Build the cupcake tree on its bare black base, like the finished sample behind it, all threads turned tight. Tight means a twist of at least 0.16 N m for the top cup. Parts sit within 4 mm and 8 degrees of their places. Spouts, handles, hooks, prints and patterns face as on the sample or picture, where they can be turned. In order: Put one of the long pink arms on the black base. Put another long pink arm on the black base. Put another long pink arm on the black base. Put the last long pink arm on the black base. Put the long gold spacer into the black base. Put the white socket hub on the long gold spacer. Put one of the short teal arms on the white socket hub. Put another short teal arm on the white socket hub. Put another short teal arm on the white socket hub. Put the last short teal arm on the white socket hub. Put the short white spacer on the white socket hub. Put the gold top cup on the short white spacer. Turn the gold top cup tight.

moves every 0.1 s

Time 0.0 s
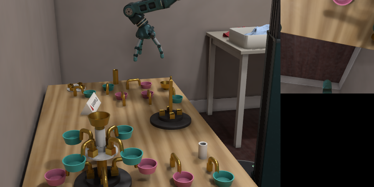C520 R507616714500600500401500515148t500416653i573542653m427542653e547533697

hold
R500501499500498500500t500506500i495497500m505497500
R499501498500494500500t500512500i490494500m510494500
R499503496500489501500t500511500i490494500m510494500
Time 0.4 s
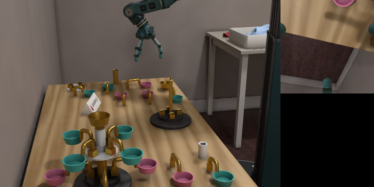C520 R506616713500600500400500509134t500425653i565538653m435538653e547533696

R499504495500484501500t500509500i491495500m509495500
R500505493500479501500t500506500i491495500m509495500
R499505491500475501500t500505500i491495500m509495500
R500506490500473500500t500505500i491495500m509495500
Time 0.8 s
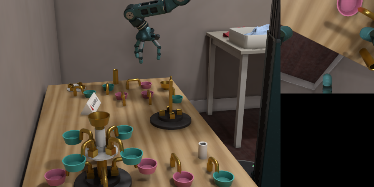C520 R506618710499600499403498478112t500433653i555532653m445532653e550539692

R499506490500472500500t500507500i491495500m509495500
R500505490500472500500t500508500i491495500m509495500
R501505489500472500500t500508500i490494500m510494500
R501505489500472500500t500508500i490494500m510494500
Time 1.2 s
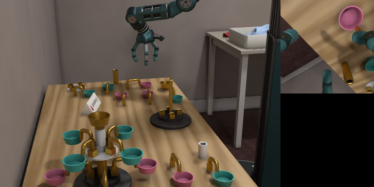C520 R506620706499600498417498445092t500441653i545526653m455526653e555545686

R501504489500472500500t500508500i496498500m504498500
R501504489500471500500t500508500i496498500m504498500
R502503489500471500500t500509500
R502503489500472500500t500503500i493496499m507496499
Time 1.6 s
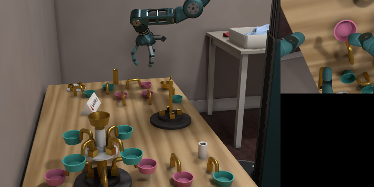C520 R507622701500600498450498413075t500453653i539522653m461522653e561552681

R502503489499472501500t500515497i479488494m521488494
R502503490499472501500t500503499i497498499m503498499
R503503490500471501500i506503501m494503501
R503503490500471500500t500495501
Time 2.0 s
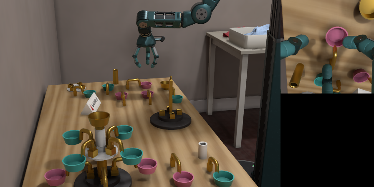C520 R508623697500600497490497401064t500457652i534520652m466520652e570558677

R503503489500472500500
R503503489500472501500
R504504489500472501500
R505505490500472501500
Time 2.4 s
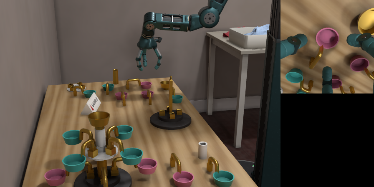C520 R509625692501600498530498405071t500456652i538522652m462522652e579563675

R504505490501473501500
R504506491501476501500
R504507493501480501500
R503507495501484501500
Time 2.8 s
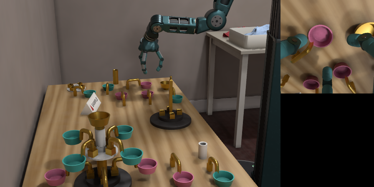C520 R511627689500600500560500420071t500456652i538522652m462522652e586566675

R502506496501489501500
R501504497500494500500
hold
hold
hold
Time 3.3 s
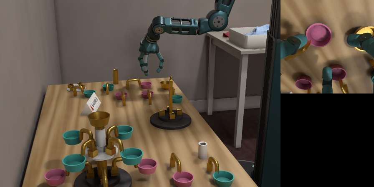C520 R511628688500600500566500425071t500456652i538522652m462522652e588566675

R500504501
R499508501
R499513501
R498517501
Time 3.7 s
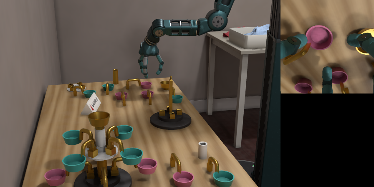C520 R510632688500600500566500425071t500456652i538522652m462522652e588566675

R499521500
R500521500
R500519500
R500514500
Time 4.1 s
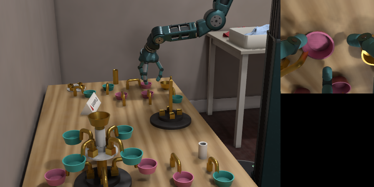C520 R510641688500600500566500425071t500456652i538522652m462522652e586566675

R500510500
R500506500
hold
R500501500
Rt500503500i498499500m502499500
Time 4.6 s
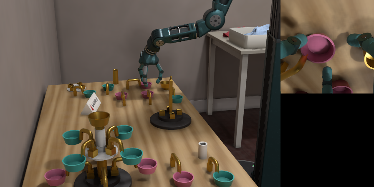C520 R510643688500600500566500425071t500456652i538522652m462522652e585565675

Rt500508500i493496500m507496500
Rt500512500i490494500m510494500
Rt500512500i489494500m511494500
Rt500501500i498499500m502499500
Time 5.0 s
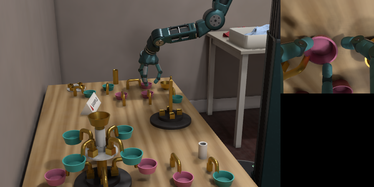C520 R510643688500600500566500425050t500467653i528516653m470517653e585565675

Rt500506498i492495497m509495497
Rt500507498i492495497m510494497
Rt500509498i490494497m511493497
Rt500510497m512493496
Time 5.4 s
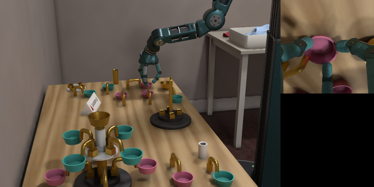C520 R510643688500600500566500425044t500466652i521512650m471517652e585565675

Rt500511497i495497498m513492495
Rt500512497i496498498m514492495
Rm515492495
R501499500t500507498i504502501m509495497
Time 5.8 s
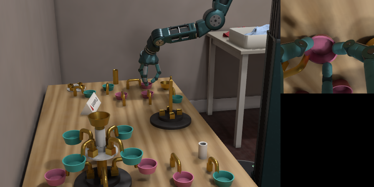C520 R510643688500600500566500425039t500467652i516509648m472516652e585565675

R501497500t500497499i515509504m498501499
R500496500t500489500i522512504m490506500
R499496500t500486501i518511503m486508501
R497497500500501500500t500491501m491505501
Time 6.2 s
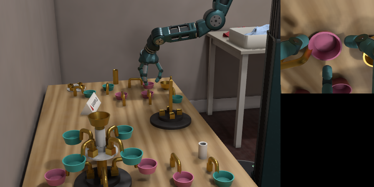C520 R510641688500600500566500425068t500457652i536521652m463521652e585565675

R495497500500502500500t500497500
R494498500500502500500
R494499499500502500500
R495500499500502500500
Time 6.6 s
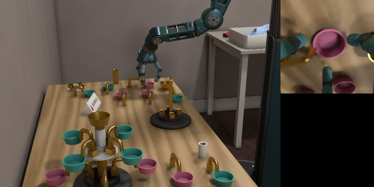C520 R508641688500600500563500423072t500455652i538522652m462522653e583564675

R496501499500502500500
R498501500
R499500500
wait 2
R503500501
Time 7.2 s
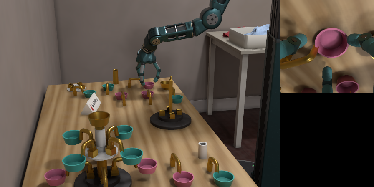C520 R507641688500600500562500422072t500455652i538522652m462522653e581564674

R505500501500499500500
R506501502500498500500
R505502501
R503503501
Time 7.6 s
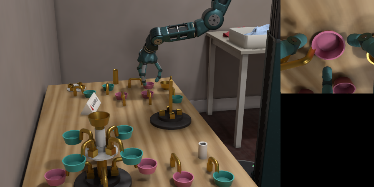C520 R509641689500600500564500423072t500455652i538522652m462522653e583565675

R500505500
R499510500
R500512500
R501510500
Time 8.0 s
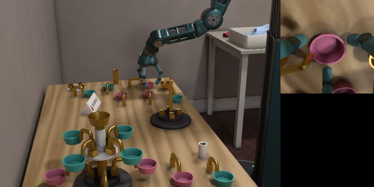C520 R509645689500600500564500423072t500455652i538522652m462522653e582564675

R500506500
R500503500
hold
hold
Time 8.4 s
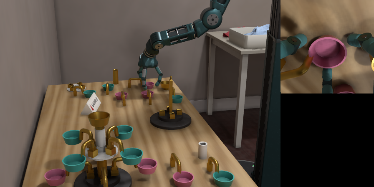C520 R509646689500600500564500423072t500455652i538522652m462522653e582564675

Rt500505500i495497500m505497500
Rt500511500i490494500m510494500
Rt500512500i490494500m510494500
Rt500512500i490494500m510494500
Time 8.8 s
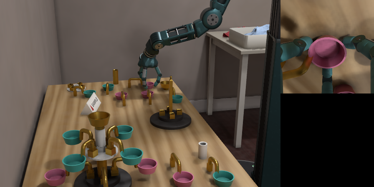C520 R509646689500600500564500423052t500466653i530517653m470517653e582564675

Rt500503499i496498499m504498499
Rt500507497i489494495m511494495
Rt500512495i482490492m518490492
Rt500514495i482490492m519489492
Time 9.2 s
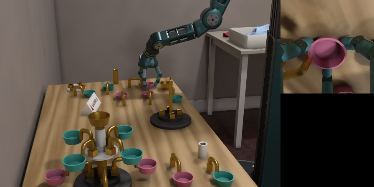C520 R509647689500600500564500423048t500467652i528516652m472516652e582564675

hold
R500500500m518490493
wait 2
R500490500
R500479498
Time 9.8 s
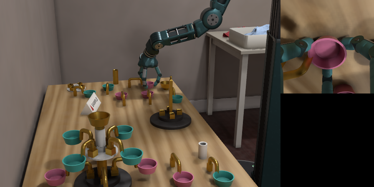C520 R509645689500600500564500423048t500468652i528516651m472516652e582564675

R501472489500501500500
R503470478501503499500
R510472462501505499500
R518478449499507500500
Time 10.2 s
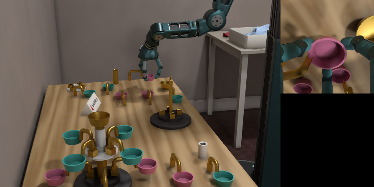C520 R511633680500600501561500420048t500468652i528516651m472516652e586566672

R525485442499506500500
R528489441499505500500
R530491441
R532492442500502500500
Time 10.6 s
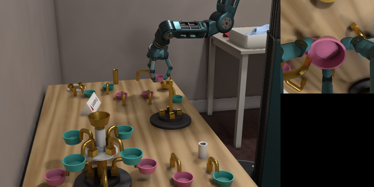C520 R520628658500600500555500416048t500468652i528516651m472516652e592567666

R533494441
R533496441499501500500
R534499442499500500500
R535501443499499499500
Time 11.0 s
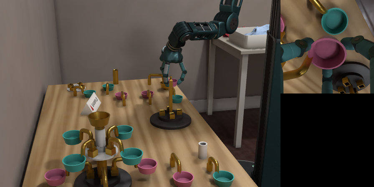C520 R535626631499600500554501416048t500468652i528516651m472516652e596567659

R536502443500498499500
R536502443500497499500
R537503443500496499500
R537504444500494500500
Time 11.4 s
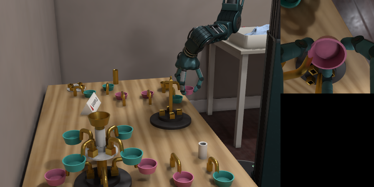C520 R550627607500600501557501418048t500468652i528516651m472516652e596564647

R534506450500491500500
R528509457500489501500
R518510469499488500500
R509510480498489500500
